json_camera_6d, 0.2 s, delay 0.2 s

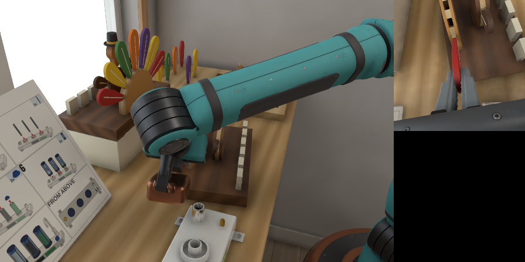R -30 60 754, 9 33 94, 98 11 -14, 7. Base. Camera 554, 3 -86 -51
{"arm": {"position": [-0.030, 0.060, 0.754], "rotation": [0.149, -0.937, 0.317, 0.985, 0.110, -0.136], "gripper": 0.007}, "base": [0.000, 0.000, 0.000]}

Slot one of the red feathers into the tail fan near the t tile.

{"arm": {"position": [-0.029, 0.059, 0.761], "rotation": [0.149, -0.937, 0.316, 0.985, 0.110, -0.136], "gripper": 0.000}, "base": [0.000, 0.000, 0.000]}
